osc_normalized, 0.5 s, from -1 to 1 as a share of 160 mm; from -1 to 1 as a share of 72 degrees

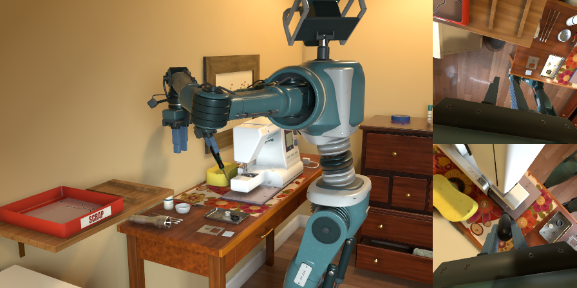R 534 -185 965, -32 -23 -92, -83 54 15, 25. L 359 328 1095, 1 0 -100, 1 -100 0, 24. Base. Camera -365 1397 1382, 48 -85 -21, -87 -49 -2

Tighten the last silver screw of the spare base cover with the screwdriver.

[0.114, -0.081, 0.011, 0.149, 0.193, 0.527, 1.00, 0.000, 0.000, 0.000, 0.000, 0.000, 0.000, 0.55, 0.000, 0.000, 0.000]
